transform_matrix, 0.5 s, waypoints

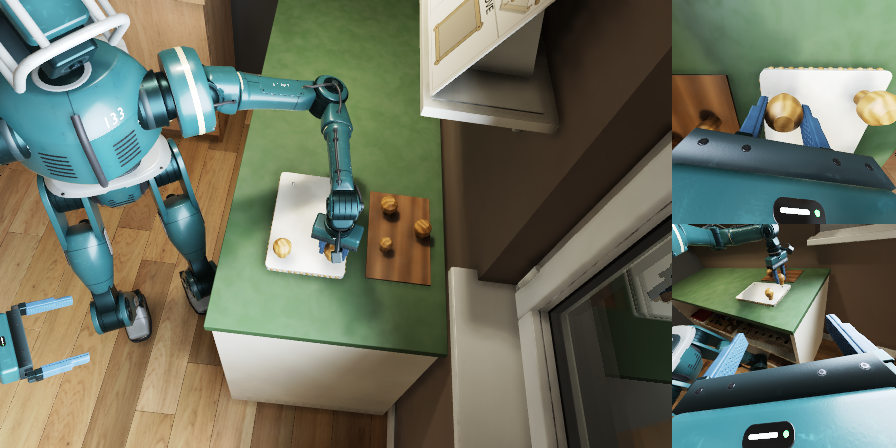R 425 -118 237, -7 95 -32, 100 8 2, 110. L 371 440 66, 0 0 -100, -66 -75 0, 44. Base. Camera 862 98 1165, -43 30 -85, 41 91 11
right matrix: -0.045 0.997 -0.065 0.425 0.313 0.076 0.947 -0.118 0.949 0.022 -0.316 0.237; gripper: 0.110
left matrix: 0.750 -0.661 0.000 0.371 -0.661 -0.750 -0.002 0.440 0.001 0.002 -1.000 0.066; gripper: 0.044
base: 0.000 0.000 0.000

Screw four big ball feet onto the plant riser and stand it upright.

left matrix: 0.750 -0.661 0.001 0.371 -0.661 -0.750 -0.002 0.440 0.002 0.001 -1.000 0.060; gripper: 0.033
